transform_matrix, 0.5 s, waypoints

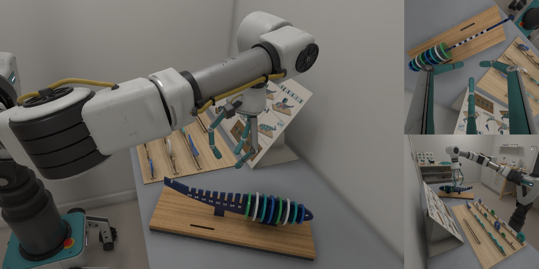R 629 -358 1020, -7 4 -100, -12 99 5, 46, tips 0 -29 199, 26 15 200, -26 15 200. Base. Camera 386 -779 1429, 29 76 -59, 95 -32 5
matrix: -0.991 -0.117 -0.071 0.629 -0.120 0.992 0.040 -0.358 0.065 0.048 -0.997 1.020; gripper: 0.046; thumb: 0.000 -0.029 0.199; index: 0.026 0.015 0.200; middle: -0.026 0.015 0.200
base: 0.000 0.000 0.000

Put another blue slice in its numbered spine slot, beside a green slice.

matrix: -0.952 -0.302 -0.040 0.584 -0.303 0.953 0.021 -0.145 0.031 0.032 -0.999 1.020; index: 0.025 0.014 0.200
